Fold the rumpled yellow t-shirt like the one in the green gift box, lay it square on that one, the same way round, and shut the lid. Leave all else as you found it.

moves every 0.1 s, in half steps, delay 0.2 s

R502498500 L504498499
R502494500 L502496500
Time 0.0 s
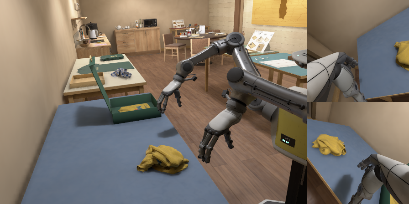C521 R517623548500600500413500450103t509490633i525612635m507613635r489613631e613550597 L547612423500600500586500550104t509510633i525388635m506387635r489387631e618570364

R504488499e496492499 L502488500e498492500
R504478499e496480501 L504478501e498482500
R504468499e494470501 L504468499e498472500
R504460499e494464500 L504462499e498464500
R502452500e496460499 L502454500e499458502
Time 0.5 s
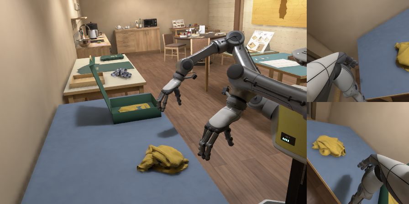C521 R517618548500600500413500450103t509490633i525612635m507613635r489613631e613546597 L547607423500600500586500550104t509510633i525388635m506387635r489387631e618566364

R502448500e498458499 L502448500e499456502
R504450501e498458499 L504450499e499458502
R504456501e496460499 L504456499e498460500
R502458500e494460500 L502460500e498462500
R502456500e494460500 L502458500e498462500
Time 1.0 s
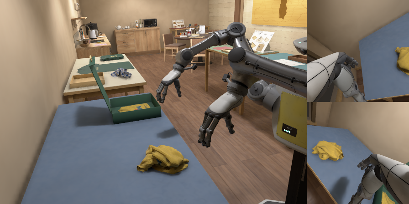C521 R517607548500600500413500450103t509490633i525612635m507613635r489613631e613535597 L547595424500600500586500550104t509510633i525388635m506387635r489387631e618554364

R502456500e496460501 L502456500e498460500
R504458499e494460501 L504458499e498460500
R504456499e494460501 L504458499e498460500
R502454500e496458499 L504456499e498460500
R502456500e494460500 L504458499e498462500
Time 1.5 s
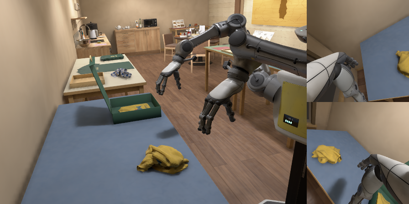C521 R517594548500600500413500450103t509490633i525612635m507613635r489613631e613524597 L547583424500600500586500550104t509510633i525388635m506387635r489387631e618542365

R504458499e496460501 L502456500e498460500
R504458499e494460501 L502458500e498460500
R504458499e494458500 L504458499e498460500
R504458499e494460500 L504458499e498462500
R504456499e494460500 L504458499e498462500
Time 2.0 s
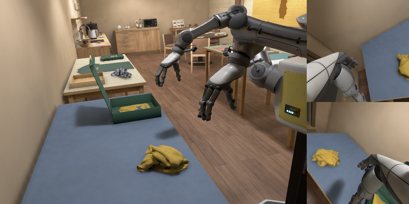C521 R517584548500600500413500450103t509490633i525612635m507613635r489613631e613512597 L547573424500600500586500550104t509510633i525388635m506387635r489387631e618531364

R502454500e494460501 L504456499e498460500
R502456500e494460500 L504456499e499460502
R504458499e496462499 L502458500e499462502
R504460499e496464501 L502462500e496464501
R504460499e494462501 L504462499e496464501
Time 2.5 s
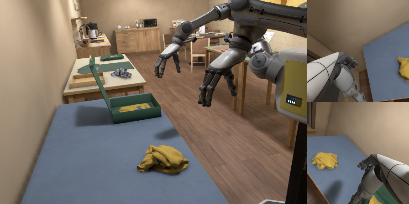C521 R516573548500600500413500450103t509490633i525612635m507613635r489613631e613501597 L547561423500600500586500550104t509510633i525388635m506387635r489387631e618520365

R502462501e494460501 L504462499e498462500
R504466501e492462502 L504466499e496464499
R504476499e492470502 L504474499e496474499
R504486499e492486500 L504486499e496488501
hold
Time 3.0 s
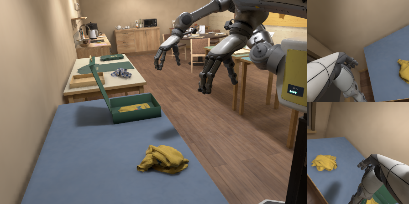C521 R517564548500600500413500450103t509490633i525612635m507613635r489613631e613491597 L547553423500600500586500550104t509510633i525388635m506387635r489387631e618510364

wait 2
R504496499
hold
B500497498
B501489490
B503477478
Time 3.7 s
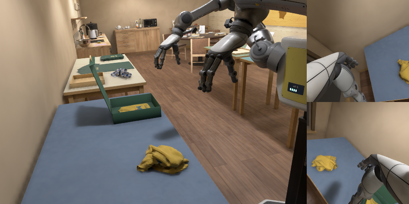C521 R517563548500600500413500450103t509490633i525612635m507613635r489613631e613490598 L547552424500600500587500550104t509510633i525388635m506387635r489387631e618510365

B504464466
B505454458
B505449452
B505447450
B505448451
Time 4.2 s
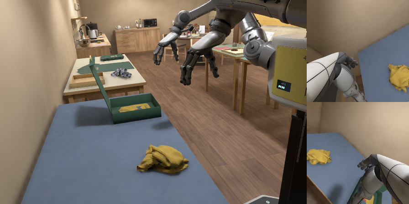C521 R514564585500600500408500462103t509490633i525612635m507613635r489613631e617491621 L528552458500600500592500538104t509510633i525388635m506387635r489387631e591510390

L509496494 B505454457
B504462464
B503473474
B502486486
hold
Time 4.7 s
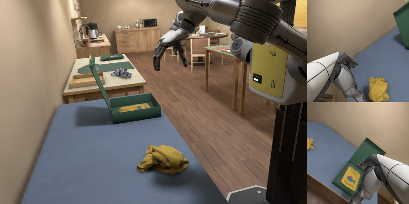C521 R518564625500600500403500475103t509490633i525612635m507613635r489613631e625490647 L513552498500600500597500525104t509510633i525388635m506387635r489387631e565510421

hold
hold
hold
hold
hold
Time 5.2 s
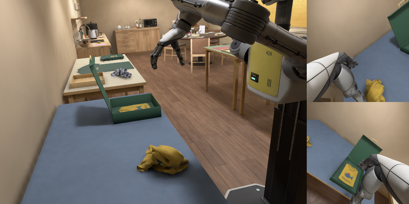C521 R519563627500600500403500477103t509490633i525612635m507613635r489613631e625490648 L513552499500600500597500524104t509510633i525388635m506387635r489387631e564510423

hold
hold
hold
hold
L503500503502500500500
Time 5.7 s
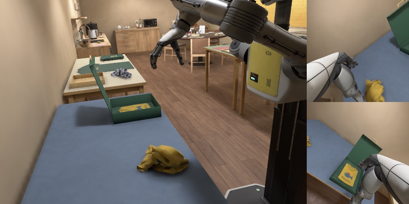C521 R519563628500600500403500477103t509490633i525612635m507613635r489613631e625490648 L512552500500600500597500524104t509510633i525388635m506387635r489387631e564510423

L506504509508500498500
L514508513517498494500e498512492
L522514521528496487500e500516485
L529516532541494482500e499524480
L535514543554490476500e501534471
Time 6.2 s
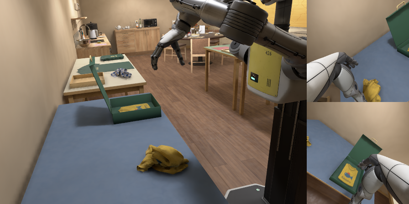C521 R519564628500600500403500477103t509490633i525612635m507613635r489613631e625491648 L514554504504600509597494524104t509510633i525388635m506387635r489387631e564512422

L542504551564484468500e501542465
L547492556574478459500e504550460
L547470554584472450500e509554454
L539446548592464440500e512564450
L523422533596454429500e516566449
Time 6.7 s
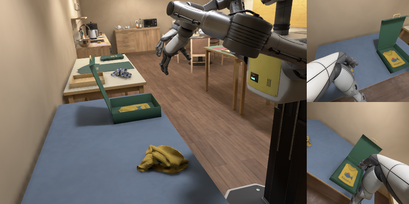C521 R519564628500600500403500477103t509490633i525612635m507613635r489613631e625491648 L526553521526567569582447521104t509510633i525388635m506387635r489387631e565522412

L499404511600448415500e522568447
L470390481604444404500e529572443
L441390447604440396500e535576442
L413404408602440388500e540574445
L390432373601440384500e545572448
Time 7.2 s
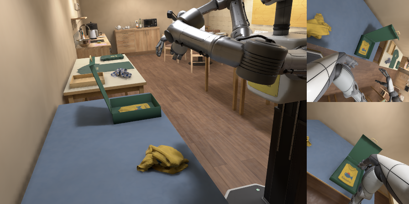C521 R519563628500600500403500477103t509490633i525612635m507613635r489613631e625490648 L521523523494470595515405472104t509510633i525388635m506387635r489387631e572539397

L374472344602438380500e549570449
L372520320603438377500e552570452
L384568308601440378500
L404612304598440381500
L436640316591440387500e563546462
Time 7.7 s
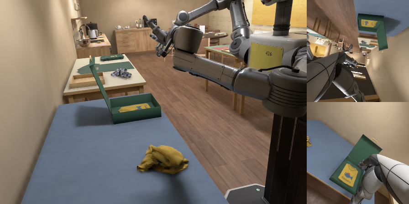C521 R519563628500600500403500477103t509490633i525612635m507613635r489613631e625491648 L485521478408470526479482404104t509510633i525388635m506387635r489387631e586554384

L471652334583444397500e562538466
L503658357575446403500e557532471
L530652379566448411500
L548646403558452419500
L561634423551454425500e543512483
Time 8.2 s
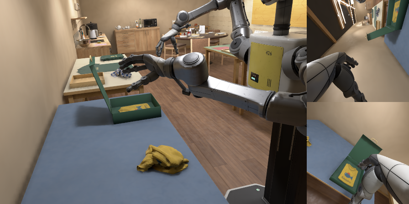C521 R519563628500600500403500477103t509490633i525612635m507613635r489613631e625491648 L479565435420559489545546423104t509510633i525388635m506387635r489387631e602563375

L568616442543460434500e536510487
L569598456535466442500e534502487
L564578468527472452500e525502492
L556556478519478462500
L544540485514484472500
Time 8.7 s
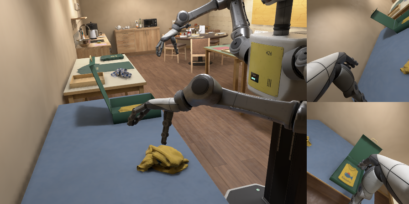C521 R519563628500600500403500477103t509490633i525612635m507613635r489613631e625490648 L496594421466594499586531460104t509510633i525388635m506387635r489387631e613565371

L527522493508490482500
L512510499
L504502499500498498500
L502498500
hold
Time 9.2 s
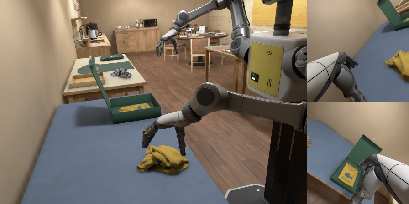C521 R519563628500600500403500477103t509490633i525612635m507613635r489613631e625490648 L504603418483598505595517472104t509510633i525388635m506387635r489387631e616564370

hold
hold
hold
L504496501
hold
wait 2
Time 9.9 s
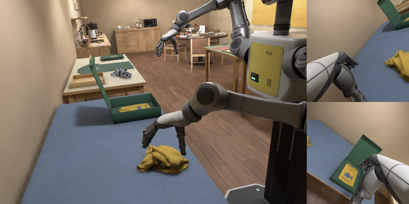C521 R519563628500600500403500477103t509490633i525612635m507613635r489613631e625490648 L504602418483598504595517472104t509510633i525388635m506387635r489387631e616564370

hold
R500500498498500500500
R492502492495500503500
R482504486489500505500
R474508478485500506500
R464510472479502507500
R456510466474502511500
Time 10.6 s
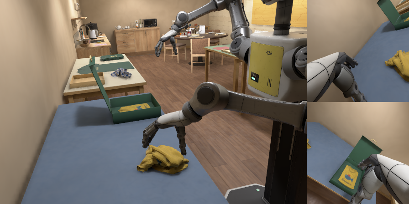C521 R516564626498600494403497477103t509490633i525612635m507613635r489613631e622494651 L504602418483598505595517473104t509510633i525388635m506387635r489387631e616564370

R448512457470504512500
R441514453467506510500
R435516446464508511500
R430520441459510510500
R426522436457512509500
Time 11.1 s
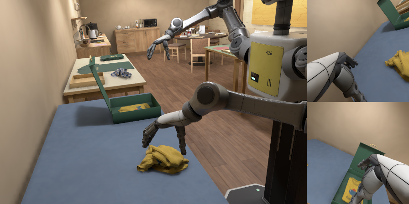C521 R499568612488593465403482485103t509490633i525612635m507613635r489613631e609507660 L504602418483598504595517472104t509510633i525388635m506387635r489387631e616564370

R423526431456514505500
R420532425455516501500
R420540417456518497500
R421550408457520492500
R425560399460520487500
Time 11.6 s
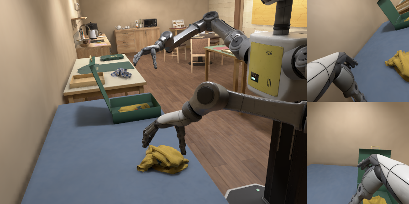C521 R479575594481574436403477503103t509490633i525612635m507613635r489613631e587529664 L504602419483598504595517472104t509510633i525388635m506387635r489387631e616564370

R433570389462520481500e391602461
R446578375467520475500e395602450
R460588364474518469500
R475596352479516466500
R491600341485514465500e404590406
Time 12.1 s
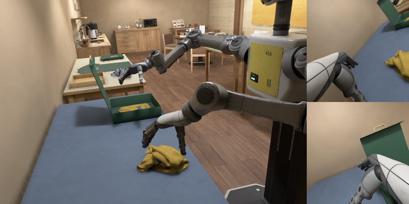C521 R459595560480551416404504526103t509490633i525612635m507613635r489613631e559554653 L504602419483599504595517472104t509510633i525388635m506387635r489387631e616564370

R507600338493510465500e409582393
R506594344509506469500e412562378
R494576359528504481500e415536367
R490560370542502487500e418512352
R499548381549498492500e429496349
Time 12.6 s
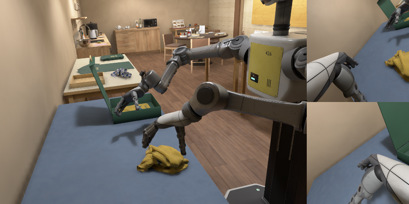C521 R458619522487553416411531533103t509490633i525612635m506613635r489613631e535572624 L504602418483599504595517473104t509510633i525388635m506387635r489387631e616564370

R512536390550496494500
R522526400550494494500
R532516412550492496500
R536506423549490496500
R539498435545490499500
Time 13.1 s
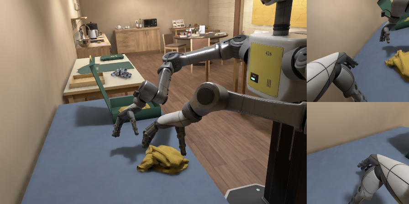C521 R460632493495585447411521541103t509490633i525612635m506613635r489613631e521569586 L504602418483599504595517473104t509510633i525388635m506387635r489387631e616564369

R540492445541490500500
R538490455539492499500
R536488464533494500500
R532486471527494500500e510478425
R526486479523494500500e511478437
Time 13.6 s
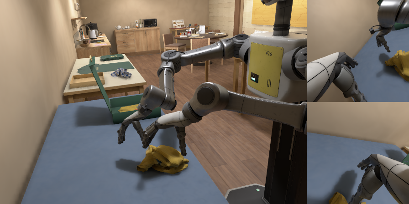C521 R471632477500599486408505539103t509490633i525612635m506613635r489613631e521562559 L504602418483598505595517473104t509510633i525388635m506387635r489387631e616564370

R519488487516496500500
R515492494510498500500
R508496498
R502496501502500501500
hold
